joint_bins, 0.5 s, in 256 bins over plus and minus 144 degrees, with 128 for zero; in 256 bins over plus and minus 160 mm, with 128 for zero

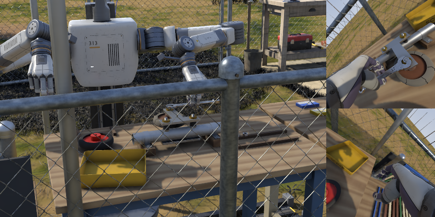R joints 82 44 -57 102 -121 95 -132, 605 -209 221, 0 0 -100, 100 -1 0, 48, tips 15 15 124, 24 78 125, 6 79 125, -10 40 66, -21 39 60. L joints 115 79 -114 139 54 -75 76, 448 302 117, 5 1 -100, -98 -19 -6, 12, tips 16 -33 125, 24 -60 126, 6 -60 126, -10 -43 56, -22 -42 51. Torso joints 594. Base. Camera 2090 -86 651, -94 16 -31, 17 98 -2

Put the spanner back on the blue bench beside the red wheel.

128 128 128 128 128 128 128 129 128 128 128 128 128 128 128 128 128 128 128 128 128 128 128 130 123 132 127 135 124 130 1 128 131 130 128 126 128 128 126 129 128 128 128 128 128 128 128 128 128 128
